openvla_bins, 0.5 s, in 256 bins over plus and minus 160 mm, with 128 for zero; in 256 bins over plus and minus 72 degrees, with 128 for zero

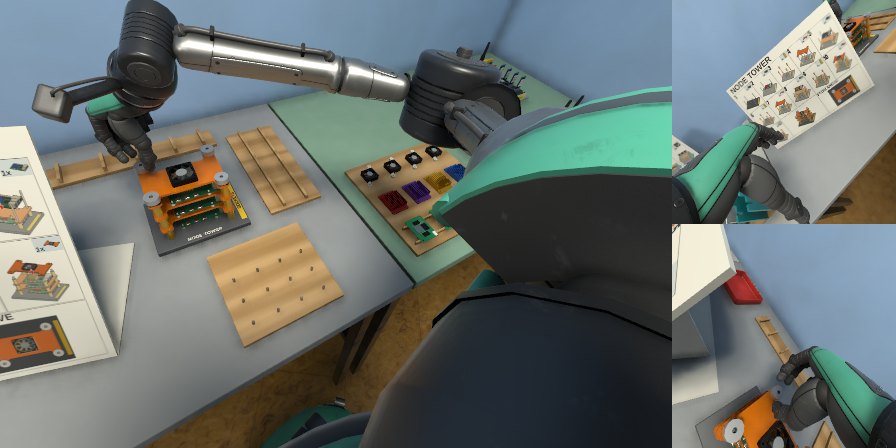R -308 -101 493, -11 61 79, -86 -45 23, 28, tips 12 25 124, 23 67 125, 7 70 125, -10 41 58, -22 41 52. L -518 229 100, -9 62 78, 29 76 -58, 96, tips 15 12 123, 21 -106 124, 4 -106 125, -13 -107 122, -28 -104 102. Base. Head -46 46. Camera 483, 9 -62 -78

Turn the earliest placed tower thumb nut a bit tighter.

129 120 117 128 128 128 82 129 128 128 128 128 128 128 127 128 128 127 133 128 128 130 128 128 128 128 128 128 255 128 128 128 128 128 128 128 128 128 128 128 128 128 128 128 128 128 128 128 128
